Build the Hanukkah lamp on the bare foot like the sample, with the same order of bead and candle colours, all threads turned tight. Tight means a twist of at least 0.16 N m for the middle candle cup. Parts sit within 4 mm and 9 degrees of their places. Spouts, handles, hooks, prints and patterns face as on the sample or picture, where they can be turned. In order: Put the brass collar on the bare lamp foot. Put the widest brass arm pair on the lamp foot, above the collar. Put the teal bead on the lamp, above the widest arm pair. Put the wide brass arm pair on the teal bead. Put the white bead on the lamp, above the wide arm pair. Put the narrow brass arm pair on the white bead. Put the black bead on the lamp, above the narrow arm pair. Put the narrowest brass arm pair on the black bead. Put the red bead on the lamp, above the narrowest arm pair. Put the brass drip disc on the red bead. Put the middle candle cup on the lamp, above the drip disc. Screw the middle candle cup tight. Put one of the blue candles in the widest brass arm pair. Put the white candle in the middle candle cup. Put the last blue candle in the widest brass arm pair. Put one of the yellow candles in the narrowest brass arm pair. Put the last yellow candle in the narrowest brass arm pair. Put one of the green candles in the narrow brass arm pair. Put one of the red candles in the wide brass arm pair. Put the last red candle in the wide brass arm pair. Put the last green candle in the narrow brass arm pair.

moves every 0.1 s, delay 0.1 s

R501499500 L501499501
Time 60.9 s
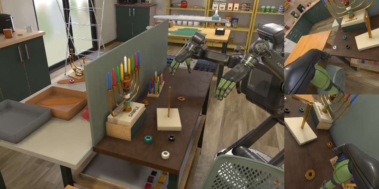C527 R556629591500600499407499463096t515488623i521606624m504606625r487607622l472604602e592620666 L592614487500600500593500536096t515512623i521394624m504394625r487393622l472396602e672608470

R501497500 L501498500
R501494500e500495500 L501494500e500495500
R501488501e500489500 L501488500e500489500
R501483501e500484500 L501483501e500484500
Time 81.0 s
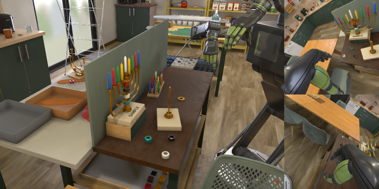C527 R597608564516599494463500407026t515518624i515575625m506544574r490541566l479539559e590586662 L592560487500600500593500536096t515512623i521394624m504394625r487393622l472396602e672554470

hold
hold
hold
B499499501
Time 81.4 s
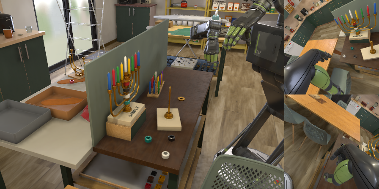C527 R597608564516599494464500407026t515518624i515575625m506544574r490541566l479539559e590586662 L591560487500600500593500536096t515512623i521394624m504394625r487393622l472396602e672554470

B496496503
B491493505
B487489507
B483486510
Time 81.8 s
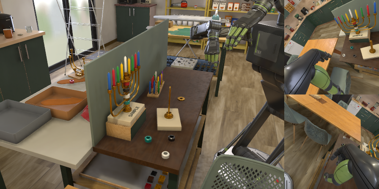C527 R599608566516598494465500406026t515518624i515575625m506544574r490541566l479539559e591586664 L595560489500600500593499537096t515512623i521394624m504394625r487393622l472396602e676554474

B480482513
B477479515
B473476517
B470474518
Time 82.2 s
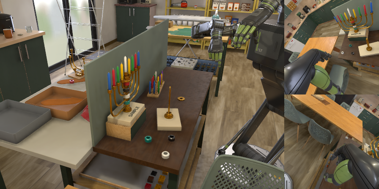C527 R606608573516598495468500405026t515518624i515575625m506544574r490541566l479539559e593586669 L604560495500600500591500541096t515512623i521394624m504394625r487393622l472396602e684554481

B467471521
B464468523
B461465525
B458463526
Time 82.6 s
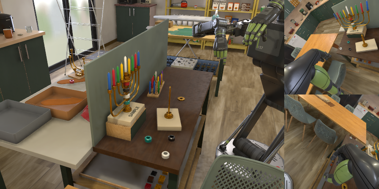C527 R616608584517598496475500403026t515518624i515575625m506544574r490541566l479539559e597586679 L619560507500600500588500547096t515512623i521394624m504394625r487393622l472396602e699554498

B456461527
B454459529
B452457530
B450455532
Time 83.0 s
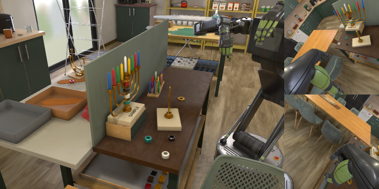C527 R630608604517598497484500401026t515518624i515575625m506544574r490541566l479539559e602586698 L640560527500600500584500555096t515512623i521394624m504394625r487393622l472396602e722554528

B448453533
B447452533
B446451534
B445450535
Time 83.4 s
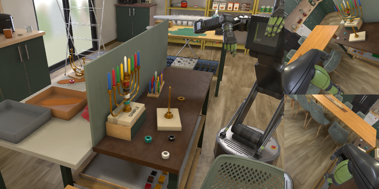C527 R642608625517598499494500400026t515518624i515575625m506544574r490541566l479539559e605586716 L661560550500600500578500563096t515512623i521394624m504394625r487393622l472396602e742554559

B445450535
B444449535
B445450535
B445450535
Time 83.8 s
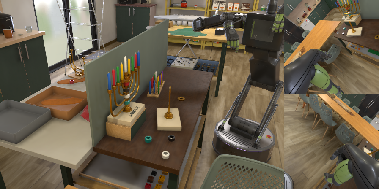C527 R653608649517598501505500400026t515518624i515575625m506544574r490541566l479539559e606586735 L679560576500600500570500571096t515512623i521394624m504394625r487393622l472396602e759554593

B445450535
B446451534
B446452534
B448453533
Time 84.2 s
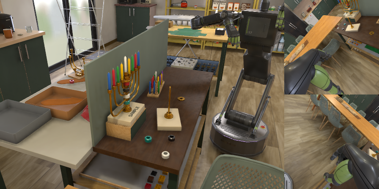C527 R660608673517598503515500401026t515518624i515575625m506544574r490541566l479539559e605586754 L694560603500600500563500578096t515512623i521394624m504394625r487393622l472396602e772554629

B450455532
B451456531
B452457530
B455460528
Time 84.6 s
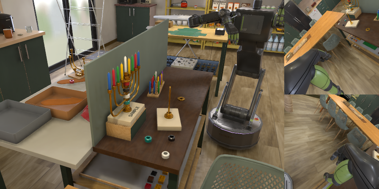C527 R665608692517598504523500403026t515518624i515575625m506544574r490541566l479539559e603586766 L704560626500600500556500583096t515512623i521394624m504394625r487393622l472396602e779554654

B457462527
B460464525
B463466524
B465469522
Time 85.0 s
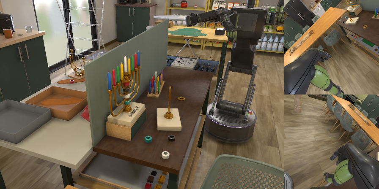C527 R668608712516598505531500405026t515518624i515575625m506544574r490541566l479539559e600586781 L712560649500600500549500587096t515512623i521394624m504394625r487393622l472396602e784554683

B468472520
B471475518
B475478516
B479482513
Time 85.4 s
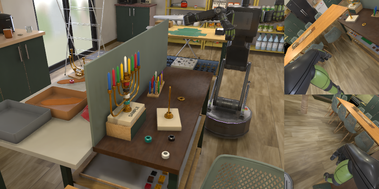C527 R668608726516598506537500407026t515518624i515575625m506544574r490541566l479539559e597586792 L717560666500600500544500590096t515512623i521394624m504394625r487393622l472396602e787554706

B482485511
B486488509
B490491506
B493494504
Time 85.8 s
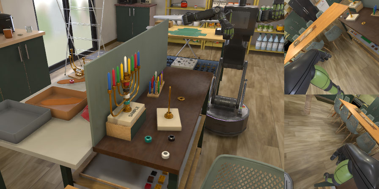C527 R669608734516598507540500408026t515518624i515575625m506544574r490541566l479539559e595586797 L719560675500600500541500591096t515512623i521394624m504394625r487393622l472396602e788554718

hold
hold
hold
hold
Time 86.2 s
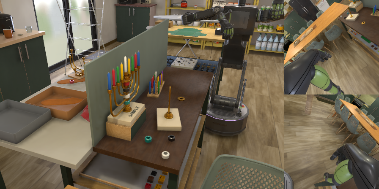C527 R669608735516598507540500408026t515518624i515575625m506544574r490541566l479539559e595586799 L719560676500600500541500591096t515512623i521394624m504394625r487393622l472396602e788554721

hold
hold
hold
hold
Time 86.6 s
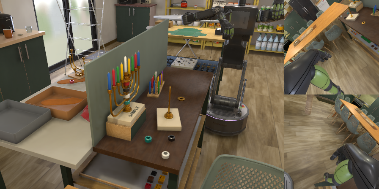C527 R669608735516598507540500408026t515518624i515575625m506544574r490541566l479539559e595586799 L719560677500600500541500591096t515512623i521394624m504394625r487393622l472396602e788554721

hold
hold
B500499500
B499496501
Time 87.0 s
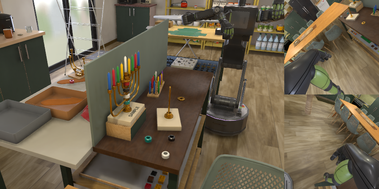C527 R669608735516598507540500408026t515518624i515575625m506544574r490541566l479539559e595586799 L719560676500600500541500591096t515512623i521394624m504394625r487393622l472396602e788554721

B498492503
B497488504
B496484505
L498498503 B496481506
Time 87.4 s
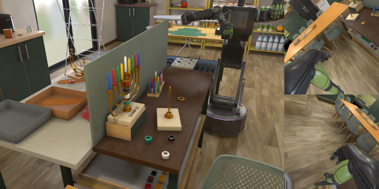C527 R667608737516599507541500409026t515518624i515575625m506544574r490541566l479539559e592586800 L718560679500600500540500592096t515512623i521394624m504394625r487393622l472396602e786554723

B495478507
B494475507
B493472508
B493468510
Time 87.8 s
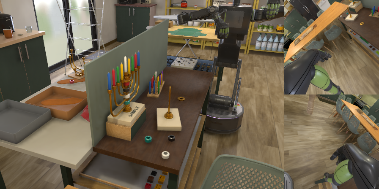C527 R660608742516598508543500410026t515518624i515575625m506544574r490541566l479539559e585586803 L713560685500600500538500593096t515512623i521394624m504394625r487393622l472396602e781554730

B492465511
B491462512
B490459513
B490456514
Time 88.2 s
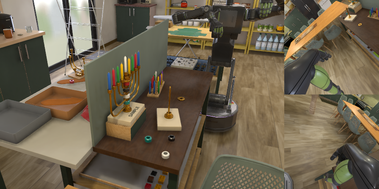C527 R649608750515598508546500411026t515518624i515575625m506544574r490541566l479539559e570586809 L703560696500600500534500594096t515512623i521394624m504394625r487393622l472396602e769554745

B490454514
B489451515
B488448516
B488446517
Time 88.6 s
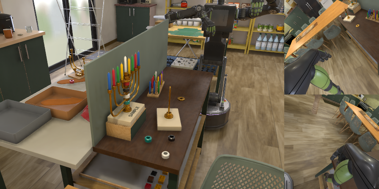C527 R637608759515598509550500413026t515518624i515575625m506544574r490541566l479539559e558586814 L694560706500600500530500595096t515512623i521394624m504394625r487393622l472396602e759554756

B488444517
B487442518
B486439519
B486438520
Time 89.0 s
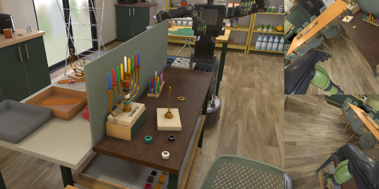C527 R618608770514598510555500416026t515518624i515575625m506544574r490541566l479539559e534586821 L677560721500600500525500597096t515512623i521394624m504394625r487393622l472396602e737554777

B486436520
B485435520
B485433520
B485432521
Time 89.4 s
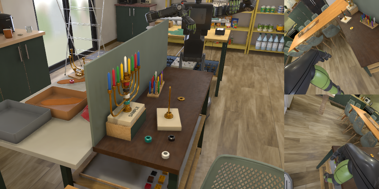C527 R600608780514598510559500419026t515518624i515575625m506544574r490541566l479539559e516586826 L662560734500600500519500598096t515512623i521394624m504394625r487393622l472396602e722554791

B485432522
B485431522
B485430522
B484428522
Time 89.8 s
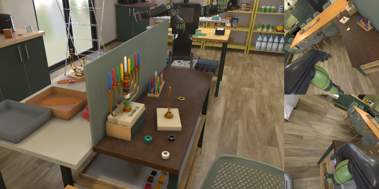C527 R578608790513598511564500423026t515518624i515575625m506544574r490541566l479539559e492586830 L643560749500600500513500599096t515512623i521394624m504394625r487393622l472396602e699554809

B484427522
B484427522
B484428523
B484428523
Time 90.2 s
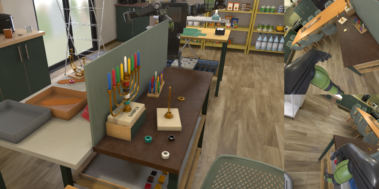C527 R554608799512598512569500428026t515518624i515575625m506544574r490541566l479539559e466586833 L622560762500600500506500600096t515512623i521394624m504394625r487393622l472396602e674554826

R500499501 B484429522
B484429522
B485430522
B485432521
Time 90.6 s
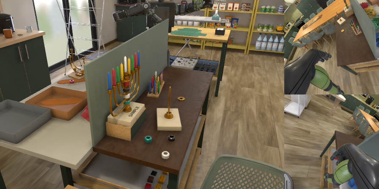C527 R528608808511598513575500433026t515518624i515575625m506544574r490541566l479539559e434586835 L598560776500600500499500600096t515512623i521394624m504394625r487393622l472396602e642554845

B485432521
B485433521
B485434521
B485436520
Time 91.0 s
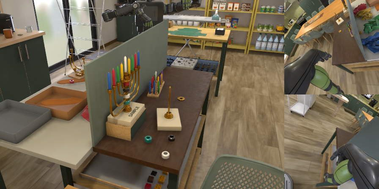C527 R508608812511598514578500438026t515518624i515575625m506544574r490541566l479539559e415586834 L580560784500600500493500600096t515512623i521394624m504394625r487393622l472396602e623554854

B486437519
B487439519
B487440518
B487444517
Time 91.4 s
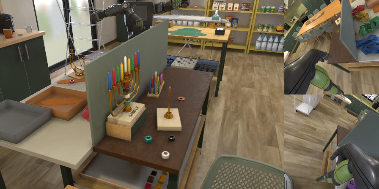C527 R483608816510598514582500443026t515518624i515575625m506544574r490541566l479539559e387586832 L557560793500600500487500599096t515512623i521394624m504394625r487393622l472396602e592554867

B488446517
B488448517
B489450516
B489453514
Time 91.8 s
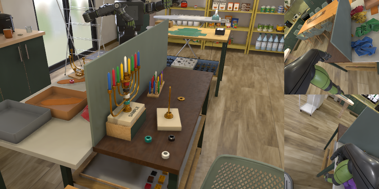C527 R467608818509598515585500447026t515518624i515575625m506544574r490541566l479539559e372586830 L542560798500600500482500598096t515512623i521394624m504394625r487393622l472396602e576554873

B490456513
B490458513
B491462512
B492464511
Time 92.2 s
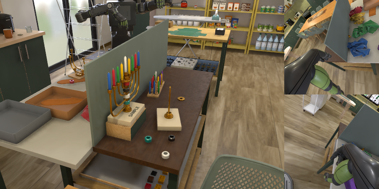C527 R450608819509598515587500450026t515518624i515575625m506544574r490541566l479539559e353586827 L525560803500600500478500598096t515512623i521394624m504394625r487393622l472396602e554554880

B493467510
B493471510
B494474508
B494477507
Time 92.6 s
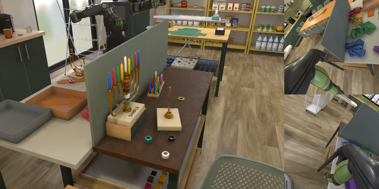C527 R441608820508598515588500453026t515518624i515575625m506544574r490541566l479539559e344586825 L517560805500600500475500597096t515512623i521394624m504394625r487393622l472396602e545554882

B495481506
B496484505
B498487504
B498491503
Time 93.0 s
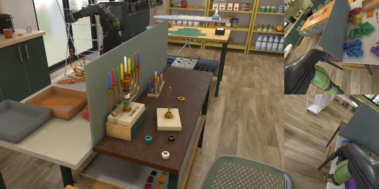C527 R434608820508598515589500454026t515518624i515575625m506544574r490541566l479539559e336586823 L510559807500600500474500596096t515512623i521394624m504394625r487393622l472396602e535554885

B499495502
B499498501
hold
hold
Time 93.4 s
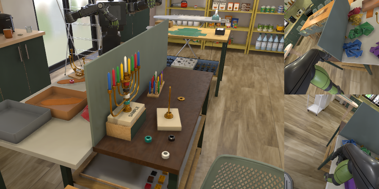C527 R433608820508598516589500455026t515518624i515575625m506544574r490541566l479539559e335586822 L509560807500600500473500596096t515512623i521394624m504394625r487393622l472396602e534554885

hold
hold
hold
hold
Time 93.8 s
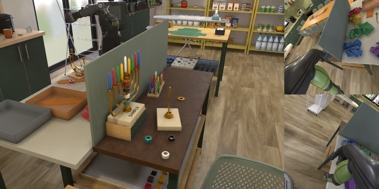C527 R433608820508598516589500455026t515518624i515575625m506544574r490541566l479539559e335586822 L509560807500600500473500596096t515512623i521394624m504394625r487393622l472396602e534554885

B500497502
B500492505
B500488508
B501485511
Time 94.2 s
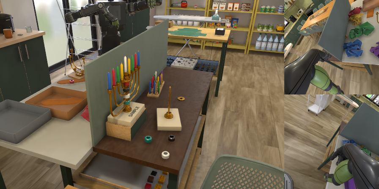C527 R433608820507599516590500456026t515518624i515575625m506544574r490541566l479539559e334586821 L509560808500600500472500596096t515512623i521394624m504394625r487393622l472396602e533554886

B501481513
B501477515
B501474518
B501471521
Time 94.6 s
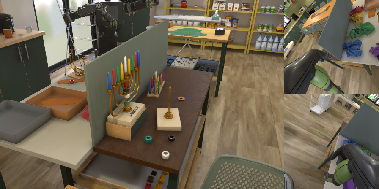C527 R428608818507598516591500459026t515518624i515575625m506544574r490541566l479539559e330586816 L505560809500600500468500595096t515512623i521394624m504394625r487393622l472396602e526554887

B501467523
B501464525
B502461527
B502458529
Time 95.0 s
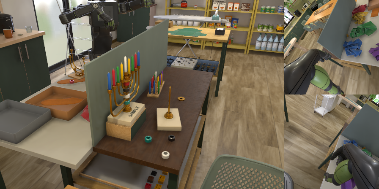C527 R420608814506599516594500467026t515518624i515575625m506544574r490541566l479539559e323586803 L498560811500600500461500592096t515512623i521394624m504394625r487393622l472396602e512554892

B502454531
B502452533
B503449536
B503446538
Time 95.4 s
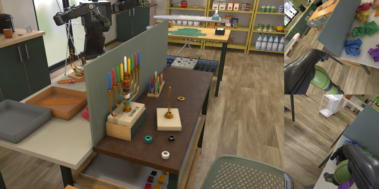C527 R412608808504598517597500477026t515518624i515575625m506544574r490541566l479539559e316586787 L489560813500600500451500587096t515512623i521394624m504394625r487393622l472396602e494554894

B503444539
B503441540
B504439542
B504438543
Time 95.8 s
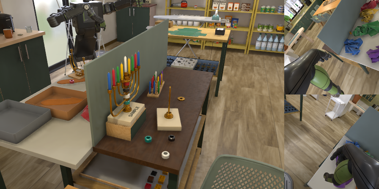C527 R402608800502598517599500489026t515518624i515575625m506544574r490541566l479539559e309586767 L478560814500600500441500581096t515512623i521394624m504394625r487393622l472396602e473554896

B504436545
B504434546
B504432547
B504432547
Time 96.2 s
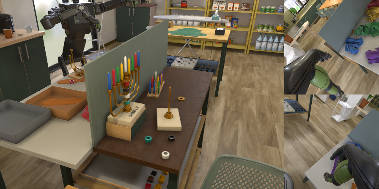C527 R392608789499598517600500502026t515518624i515575625m506544574r490541566l479539559e304586744 L465560814500600500431500572096t515512623i521394624m504394625r487393622l472396602e449554894

B504431548
B505430548
B505430548
B505429549
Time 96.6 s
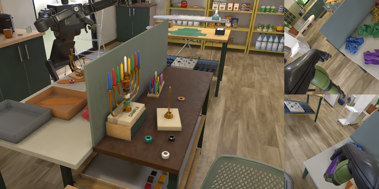C527 R383608776497598517599500517026t515518624i515575625m506544574r490541566l479539559e303586719 L452560811500600500421500561096t515512623i521394624m504394625r487393622l472396602e425554888

B504429550
B504429550
B505430549
B505430548
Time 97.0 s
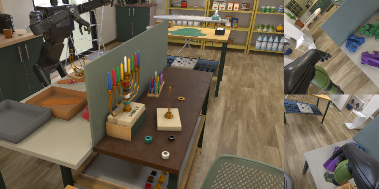C527 R376608762494598516595500532026t515518624i515575625m506544574r490541566l479539559e306586693 L438560807500600500413500549096t515512623i521394624m504394625r487393622l472396602e400554879

B504431548
B504431548
B504432547
B504433546
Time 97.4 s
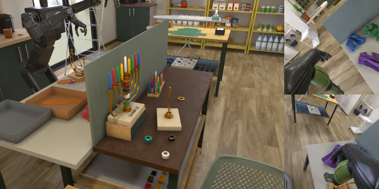C527 R372608749492598516590500543026t515518624i515575625m506544574r490541566l479539559e310586675 L428560801500600500407500537096t515512623i521394624m504394625r487393622l472396602e384554870

B504435545
B504436544
B504439542
B503441541
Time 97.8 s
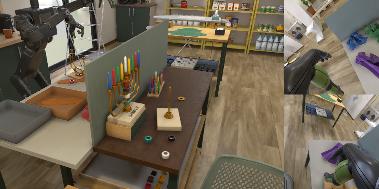C527 R369608732490598514583500556026t515518624i515575625m506544574r490541566l479539559e320586648 L417559793500600500403500523096t515512623i521394624m504394625r487393622l472396602e360554852

B503442540
B503445538
B503448536
B503451535
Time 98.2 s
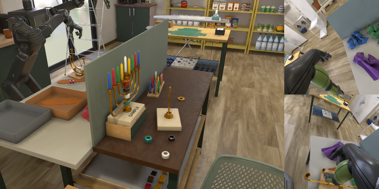C527 R368608721489598513576500565026t515518624i515575625m506544574r490541566l479539559e327586634 L410559786500600500401500513096t515512623i521394624m504394625r487393622l472396602e349554842

B502453533
B502456530
B502459528
B502462527
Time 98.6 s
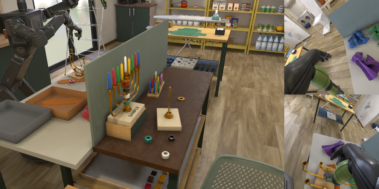C527 R369608711487598512570500572026t515518624i515575625m506544574r490541566l479539559e337586620 L404560780500600500400500503096t515512623i521394624m504394625r487393622l472396602e338554829

B501465524
B501469521
B501472519
B501476517
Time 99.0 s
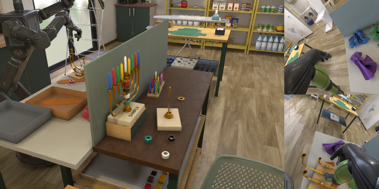C527 R370608703487598511564500577026t515518624i515575625m506544574r490541566l479539559e346586608 L400560774500600500400500495096t515512623i521394624m504394625r487393622l472396602e329554816

B501480514
B501484511
B500487509
B500491507
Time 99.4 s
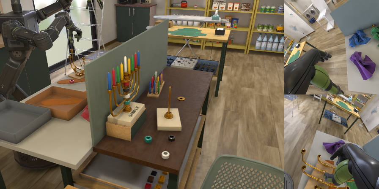C527 R371608699486598511561500579026t515518624i515575625m506544574r490541566l479539559e350586604 L398560771500600500400500492096t515512623i521394624m504394625r487393622l472396602e326554811

B500494504
hold
hold
hold
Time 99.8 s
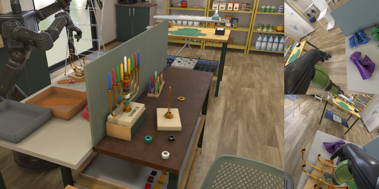C527 R371608698486598511561500580026t515518624i515575625m506544574r490541566l479539559e351586603 L398560771500600500400500491096t515512623i521394624m504394625r487393622l472396602e325554810

hold
Lr500504501
Li501500500m501500500r500524499l501512505
Li502500500m502500500r501557481l504543504
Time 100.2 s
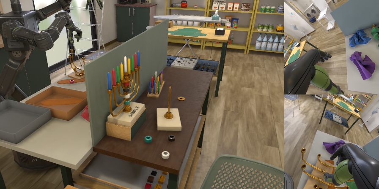C527 R371608699486598510561500579026t515518624i515575625m506544574r490541566l479539559e351586603 L398560771500600500400500491096t515512623i521394624m504394625r488397622l472396603e325554810

Li502500500r502558455l507562480
Lr503535451l505548455
Lr501509469l502519458
Ll500501480
